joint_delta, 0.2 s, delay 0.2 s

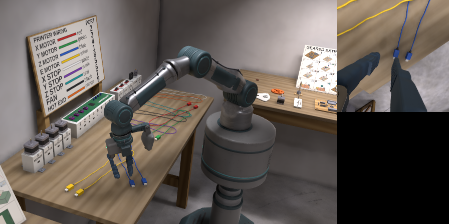R joints -63 54 60 4 74 -66, 321 613 911, -13 -10 -99, -78 -60 16, 33. Torso joints 143. Base. Camera -139 1629 1701, 27 -86 -43, -94 -34 7

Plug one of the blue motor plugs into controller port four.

R503475622498403479489 B500500500
